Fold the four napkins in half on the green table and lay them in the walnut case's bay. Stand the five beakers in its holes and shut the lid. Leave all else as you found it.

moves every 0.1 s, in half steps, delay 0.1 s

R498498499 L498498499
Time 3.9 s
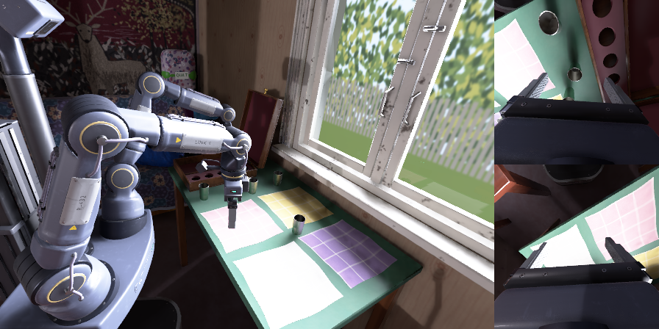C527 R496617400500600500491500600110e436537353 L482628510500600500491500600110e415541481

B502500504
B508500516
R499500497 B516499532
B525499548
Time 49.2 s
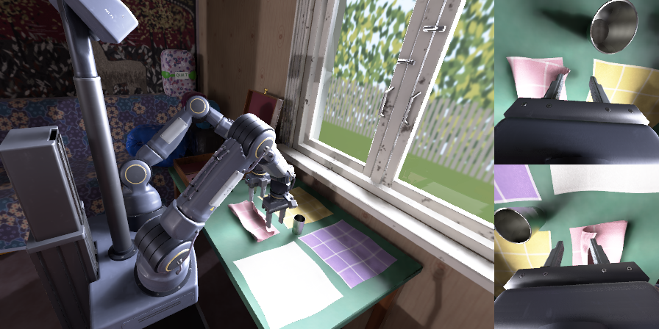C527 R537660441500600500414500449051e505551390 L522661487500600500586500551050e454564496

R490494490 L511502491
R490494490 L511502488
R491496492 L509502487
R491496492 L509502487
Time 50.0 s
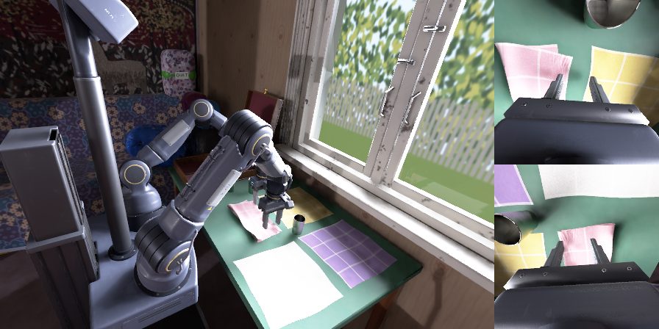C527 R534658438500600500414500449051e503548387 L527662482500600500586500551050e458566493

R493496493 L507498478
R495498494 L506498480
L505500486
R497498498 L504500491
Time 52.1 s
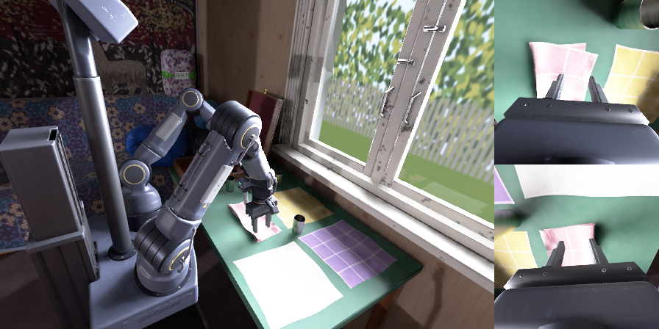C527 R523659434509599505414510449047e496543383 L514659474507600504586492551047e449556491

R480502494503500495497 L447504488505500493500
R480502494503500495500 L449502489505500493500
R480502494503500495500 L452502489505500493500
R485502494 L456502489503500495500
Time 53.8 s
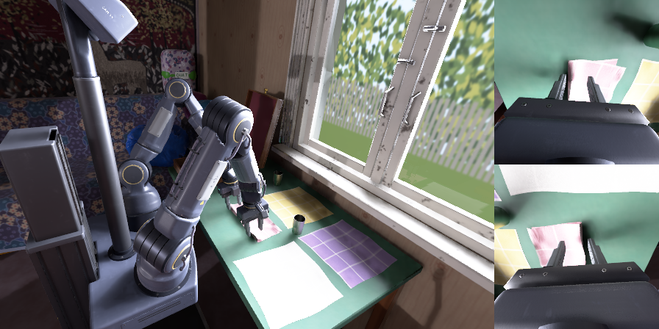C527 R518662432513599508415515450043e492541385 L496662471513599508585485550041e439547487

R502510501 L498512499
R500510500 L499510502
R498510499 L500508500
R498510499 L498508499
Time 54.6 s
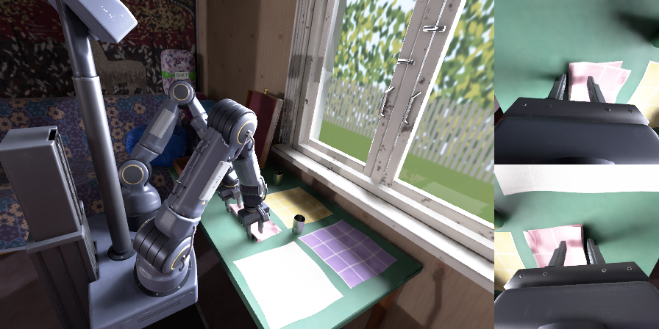C527 R518666432512599507415514450040e494543388 L496666471512599507585486550041e442549488

R502506501500500500497 L500506500500500500495
R503506502 L502506501500500500492
L503506502
R505504503 L505504503
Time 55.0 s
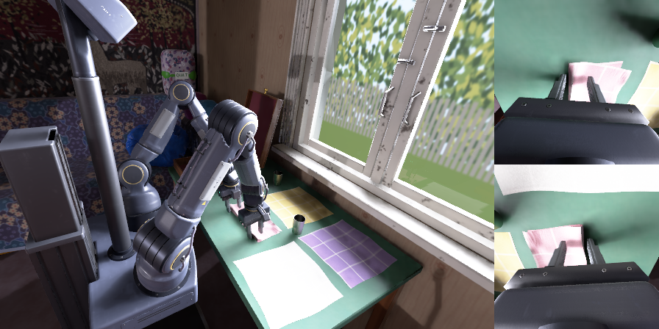C527 R518666432511599506415513449041e495543388 L496666471512599507585487550041e442549488

R509504504502500497492 L507504505501500498496
R511504505502500497488 L508502506502500497492
R508502503 L507502505
R507502505502500497496 L507502505502500497495
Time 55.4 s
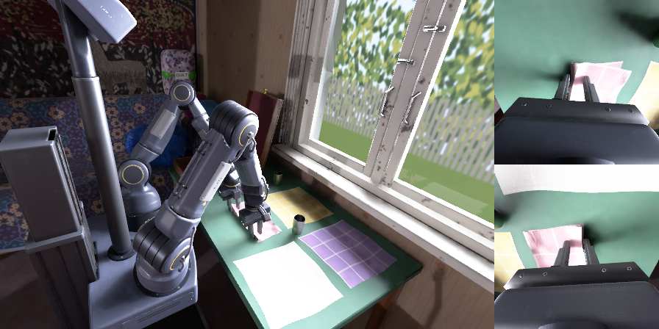C527 R519666433511599506415512449027e495544388 L497666471511599507586487550026e443550488

L507502505
R505500503501500498496 L503500502501500498496
R507500505 L505500503
L503500502
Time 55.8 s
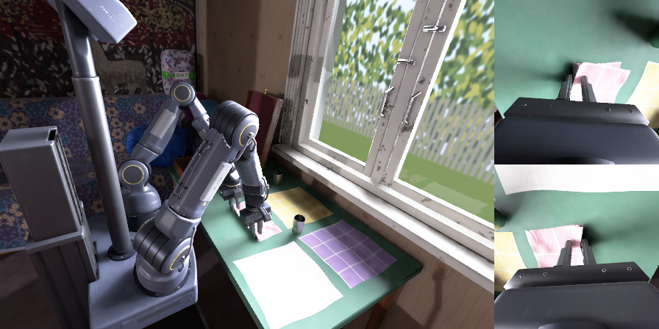C527 R520666433511599507415513449020e496544388 L498666472512599507585486550018e443550489

R500500500
hold
hold
R500500500499500502496 L503500499498500503497
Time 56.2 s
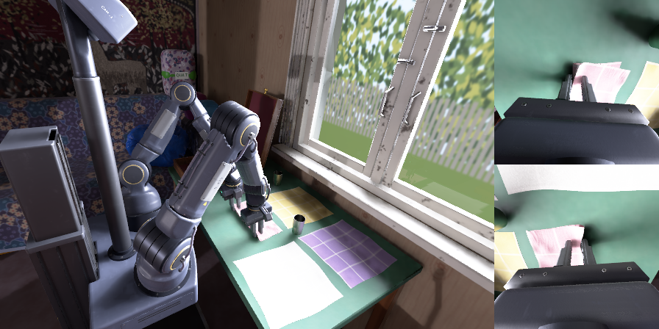C527 R521666434511599507415513449019e496544388 L498666472512599507585486550018e443550489

R502502501497500505493 L503502499495500507492
R502502501497500508500 L503502499494500508500
R504502501497500508487 L500502500497500508500
R502500501495500507500 L503500502498500506495
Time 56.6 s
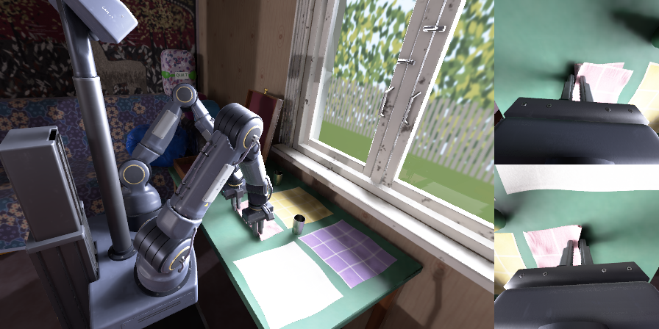C527 R521666434507600505414509449005e498545388 L499666472507600504586492550011e444552490

R504500501497500505500 L503500502498500503495
hold
L500500500499500502500
R498500499 L498500499
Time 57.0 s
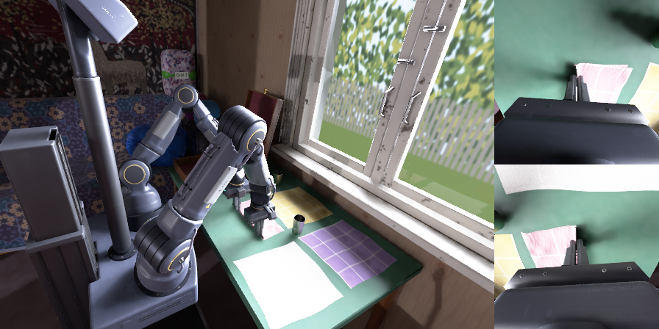C527 R522666434504600503414505449002e500546388 L500666473505600503586494550002e445553492

hold
hold
R500498500 L500498500
R502494501499500502500 L500494500
R503490502 L503490502499500502495
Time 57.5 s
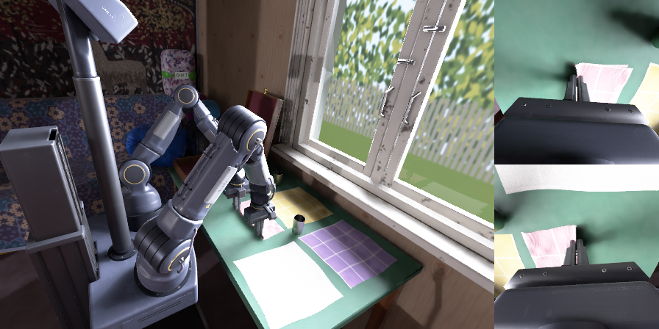C527 R522666434504600503414505449002e500546388 L500666473504600503586495550002e445553492

R503484502498500503500 L503484502
R505480503 L505480503498500503500
R508476503498500503500 L506476502498500503500
R508476503498500503500 L508476503498500503500
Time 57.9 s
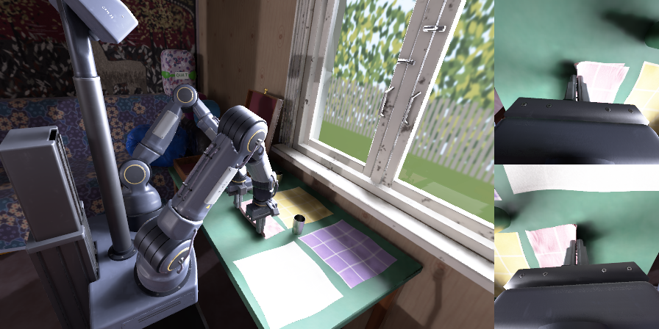C527 R523663435503600502414503449002e500546387 L501663473502600501586497550002e444553492

R509474504498500503500 L508474506498500503500
R509474504 L508474506
R508474506499500502500 L509474504499498502500
R508474506 L508472503
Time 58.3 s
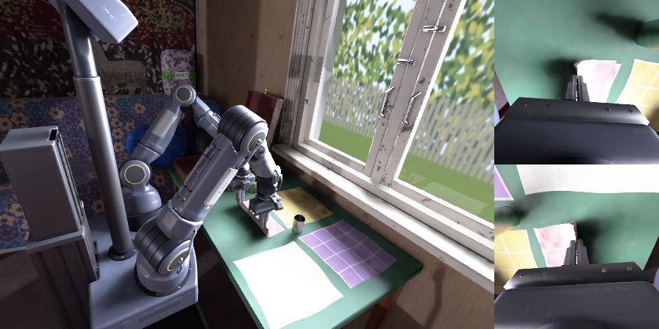C527 R525658436501600500414501449002e500545385 L503658474501600500586499551002e442552493

R511472505 L508472503
R512470503500498500500 L509470504502498501500
R514468505500496500500 L511468502
R515466506500494500500 L511466502500496500500
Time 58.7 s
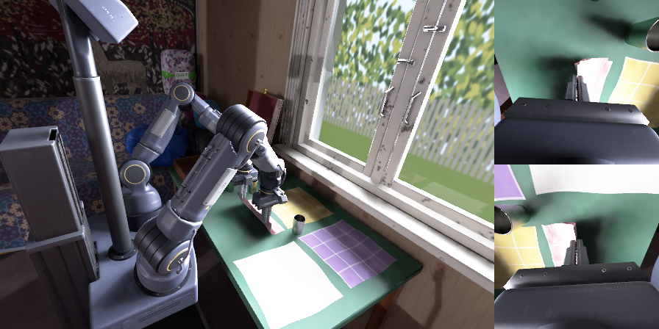C527 R528652437500600500414500448002e500545383 L505652475500600500585500552002e441551493

R517464507 L509464501500494500500
R515466506500494500500 L509464501500494500500
R515466506500494500500 L507466500500494500500
R517468504500494500500 L507468500500494500500
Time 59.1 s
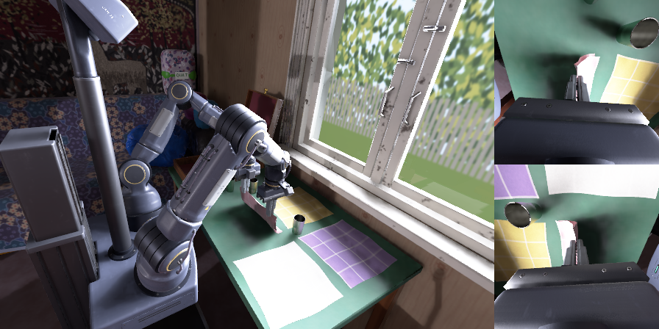C527 R531645439500600500417500445002e499544381 L507645476500600500584500555002e440550492

R515470503500494500500 L504470498500492500500
R515470503500492500500 L503470495500492500500
R515472503500488500500 L502472494500490500500
R516472501500486500500 L502472489500486500500
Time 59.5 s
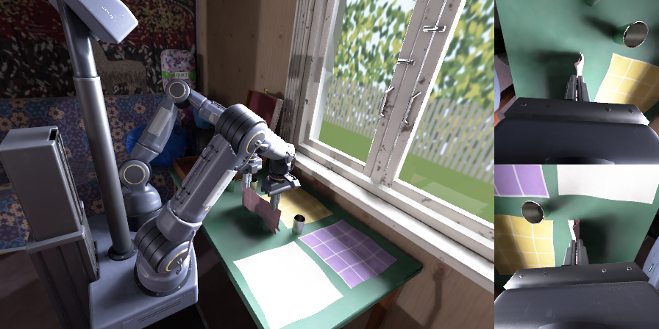C527 R535639440500600500420500441002e499544380 L508639475500600500580500559002e438548490

R519472501500484500500 L500474486500484500500
R521470502501482498500 L500472483500480500500
R522470503500480500500 L498470482500478500500
R522472503500478500500 L497470479500478500500
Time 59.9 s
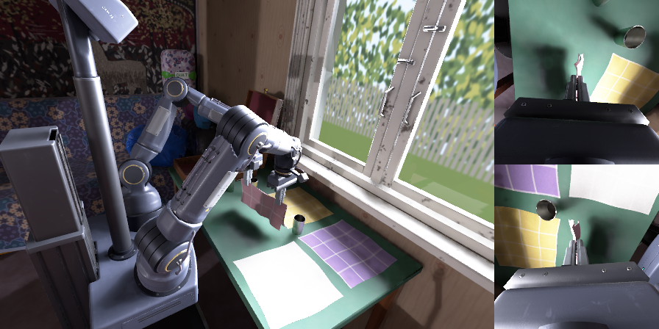C527 R539633440500600500427500431002e500544379 L509633473500600500572500569002e437547488

R525472503500476500500 L497472476500478500500
R524474504501474498500 L498474474500476500500
R524474504500474500500 L501472474501474498500
R521474505500476500500 L501474474500474500500
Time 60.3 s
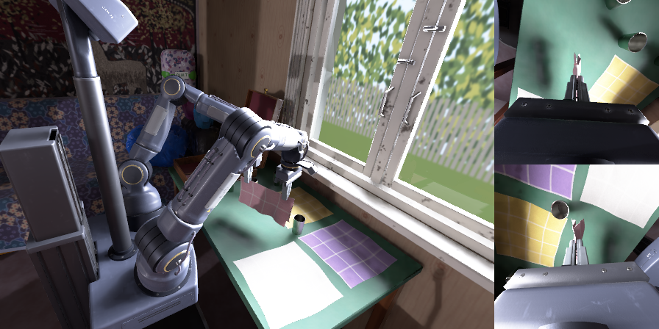C527 R544628441500600500441500420002e502545379 L509628468500600500560500580002e436544485

R519476504500476500500 L498476474500476500500
R518476505501476498500 L499478473500476500500
R517478504500478500500 L501478474500478500500
R517482504500480500500 L501482477500480500500
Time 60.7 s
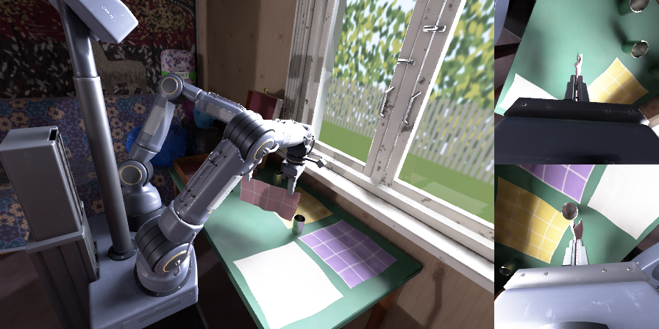C527 R549622443500600500456500410002e505547380 L509622462500600500543500590002e436543481

R514484505500482500500 L500484478500482500500
R509486504501484498500 L501486481500484500500
R508488503501486498500 L500488483500486500500
R504492501500490500500 L501492488500490500500
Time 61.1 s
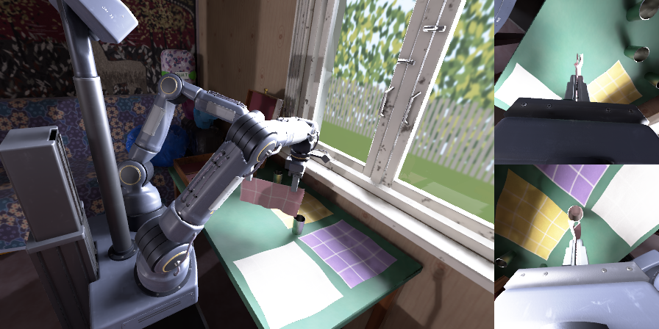C527 R552620443500600501466501406002e506548380 L510620458500600500534500594002e437542479

R502494501 L499494494
R499496502498498499500 L499498497500498500500
L497498498
hold
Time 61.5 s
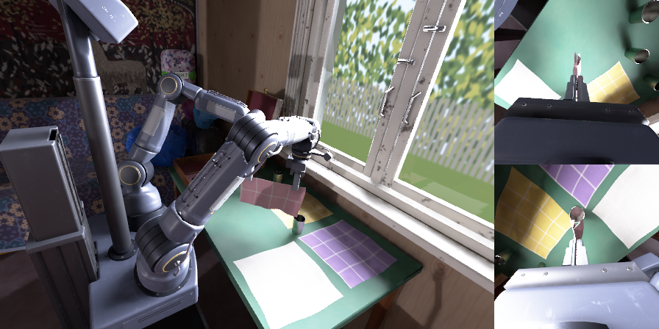C527 R552619444500600500470500405002e506549381 L510619457500600500530500595002e437542478

hold
hold
R498498499
hold
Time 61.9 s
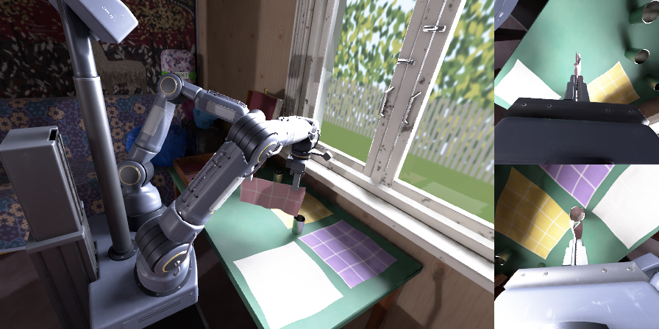C527 R552619444500600500470500405002e506549381 L510619457500600500530500595002e437542478

hold
hold
hold
hold
hold
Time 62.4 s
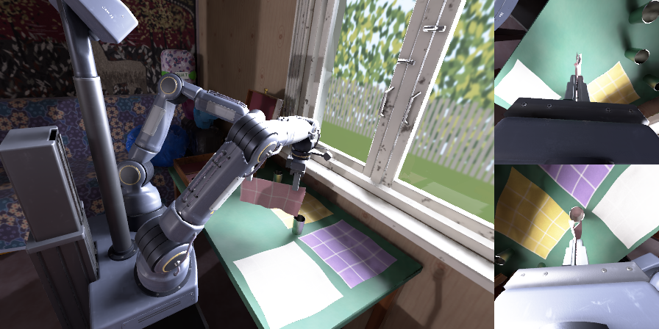C527 R552619444500600500470500405002e506549381 L510619457500600500530500595002e437542478

hold
hold
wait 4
B501506507
B504519522
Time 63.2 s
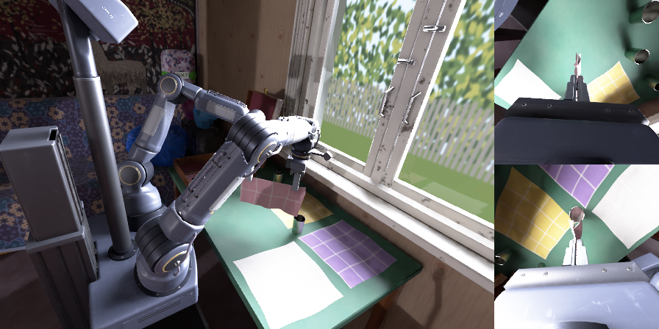C527 R552619444500600500470500405002e506549381 L510619457500600500530500595002e437542478

B506532537
B507537542
B506529533
B503514516
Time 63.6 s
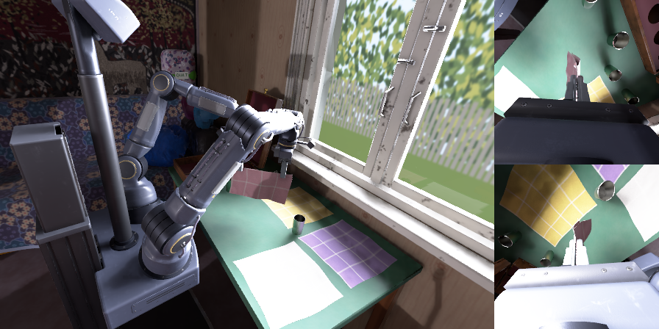C527 R541619473501600499480499402002e502549404 L497619481500600500519500598002e423542493

hold
B500499501
B500501503
B501504504
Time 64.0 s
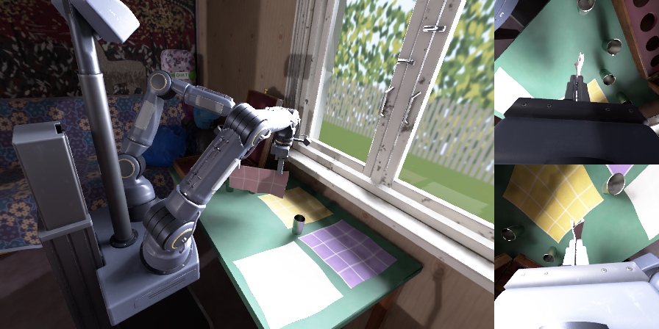C527 R541619473500600500481500402002e502549406 L497619481500600500519500598002e422542494

B501505505
B501506506
B501506507
B502507507
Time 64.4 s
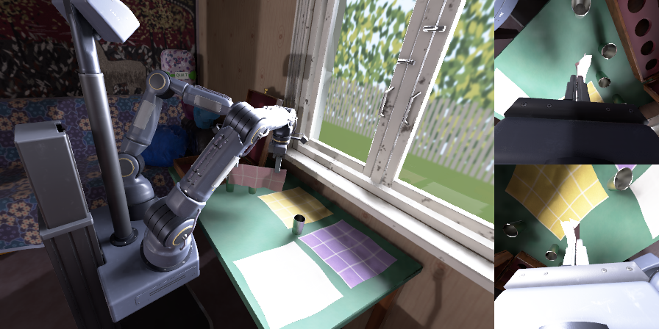C527 R539619477500600500483500402002e502549408 L495619485500600500517500599002e420542495

B502507509
B502508510
B502509510
B502510511
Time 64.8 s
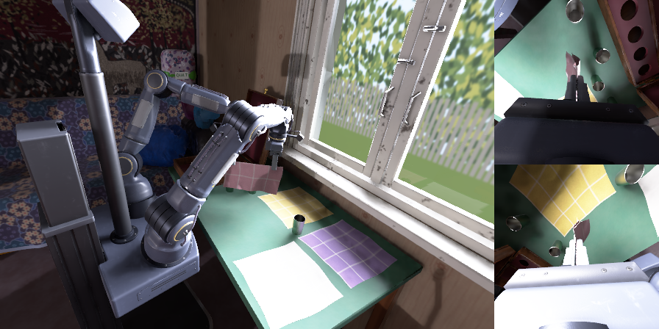C527 R535619484500600500486500401002e500549415 L491619490500600500514500599002e416542499

B502510511
B502510512
B502510512
B502511513
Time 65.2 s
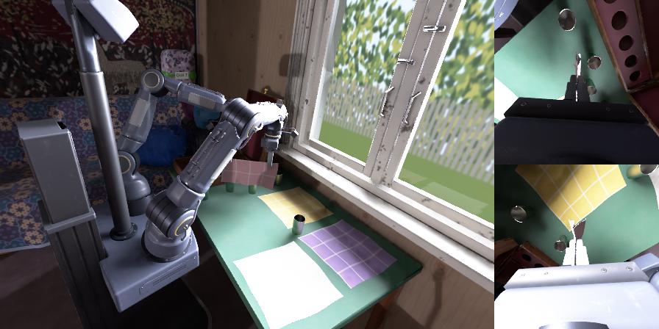C527 R532619491500600500488500401002e499549420 L488619496500600500511500599002e412542502

B503511513
B503511513
B502511513
B502511513
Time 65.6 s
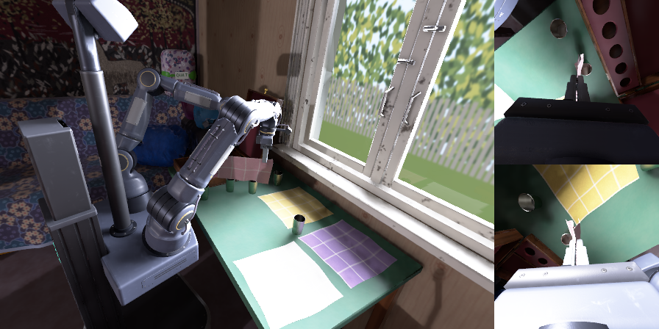C527 R527619500500600500492500400002e496549427 L483619503500600500508500600002e407542506

B502511513
B503511513
B502510512
B502510511
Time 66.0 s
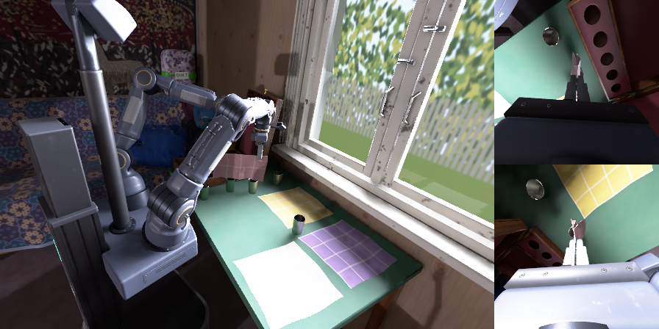C527 R521619509500600500496500400002e493549436 L476619511500600500504500600002e400542511

B502509510
B502509510
B502508510
B502507509
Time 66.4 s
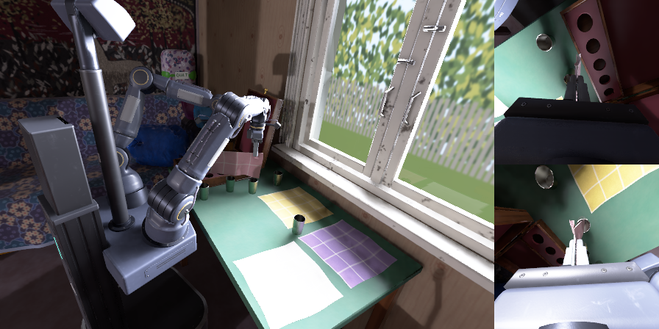C527 R517619515500600500499500400002e491549441 L472619515500600500501500600002e397542513

B502507508
B501506507
B501505506
B501504505
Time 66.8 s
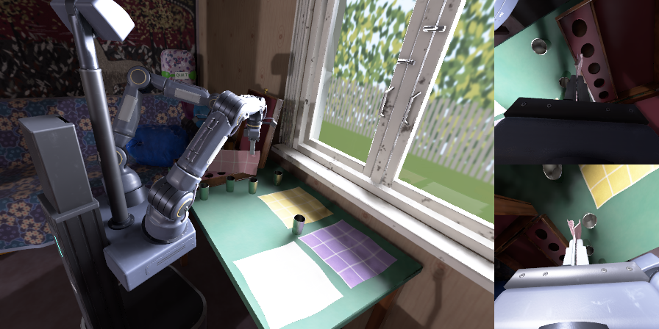C527 R513619520500600500501500400002e489549445 L469619519500600500499500600002e393542516

B501503503
hold
hold
hold
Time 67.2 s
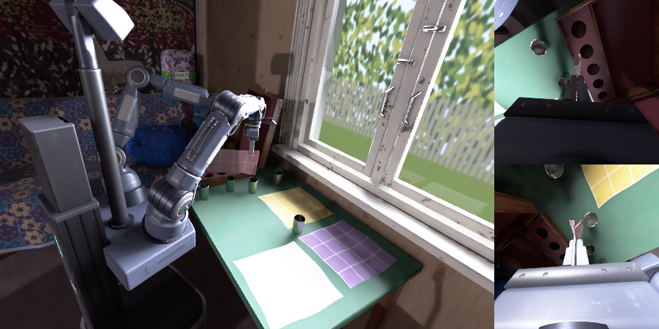C527 R513619520500600500501500400002e489549446 L468619519500600500499500600002e392542516

hold
hold
hold
hold
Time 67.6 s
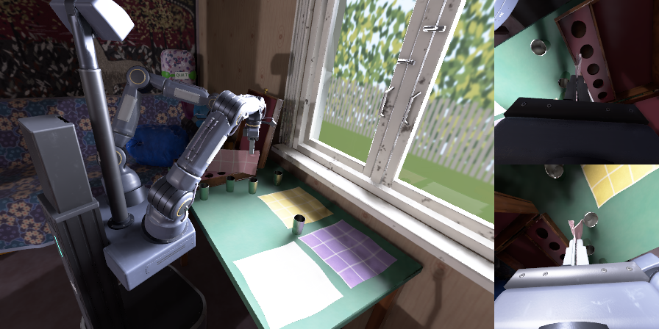C527 R513619520500600500501500400002e489549446 L468619519500600500499500600002e393542516

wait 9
R498500499 L498500499
Re502492504 Le503492502
Re505484503 Le507484505
hold
hold
hold
hold
hold
B500501501
B501507509
B501519525
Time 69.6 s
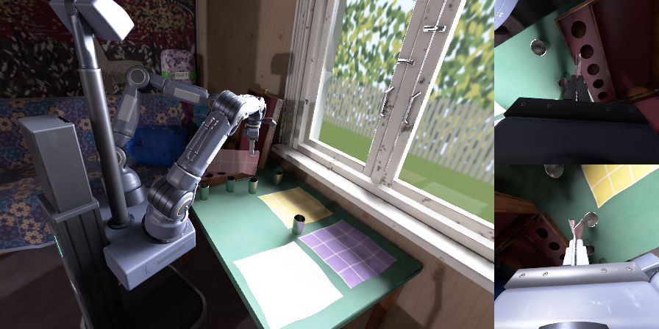C527 R513619520500600500501500400002e489549446 L468619519500600500498500600002e392542516

B502532542
R500500500 L499500502
hold
hold
